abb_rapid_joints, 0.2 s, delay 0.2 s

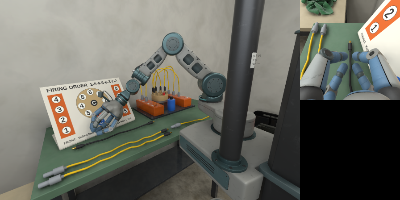R joints 13 -74 37 104 -30 -3 104, 334 519 67, -16 75 -64, 79 -29 -54, 22, tips 0 -20 157, 20 0 158, 0 21 157, -21 0 158. Torso joints 578. Base. Camera -284 476 355, 90 -33 -27, -36 -93 -5
MoveAbsJ [12.7,-73.9,37.0,104.0,-30.3,-2.9,104.1], vmax, fine, tool0;
g_MoveTo 22.3;
Set_thumb [0.0,-20.5,157.3];
Set_index [20.4,0.0,157.6];
Set_middle [0.0,20.9,157.1];
Set_ring [-20.9,0.0,157.6];
Set_torso [577.7];
Set_base [0.0,0.0,0.0];

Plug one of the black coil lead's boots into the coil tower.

MoveAbsJ [11.4,-73.3,39.3,102.8,-30.2,-4.9,104.5], vmax, fine, tool0;
g_MoveTo 22.4;
Set_thumb [0.0,-20.4,157.9];
Set_index [20.5,0.0,157.6];
Set_middle [0.0,21.2,157.1];
Set_ring [-21.3,0.0,157.9];
